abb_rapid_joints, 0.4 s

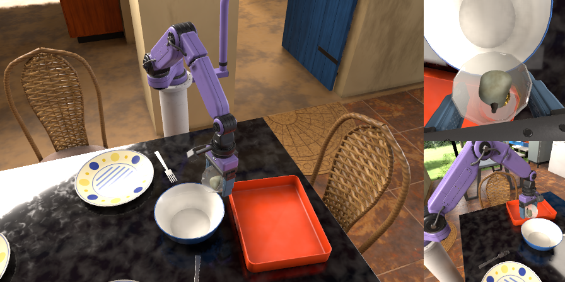R joints 31 -43 45 85 -6 50 -88, 557 9 139, 2 -8 -100, -97 -24 0, 77. Camera 1215 -226 918, -71 23 -66, 31 95 0
MoveAbsJ [30.6,-42.7,45.2,84.9,-5.8,50.1,-87.8], vmax, fine, tool0;
g_MoveTo 77.1;

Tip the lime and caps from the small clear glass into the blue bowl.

MoveAbsJ [34.9,-39.1,48.6,80.7,14.4,53.6,-108.3], vmax, fine, tool0;
g_MoveTo 67.1;
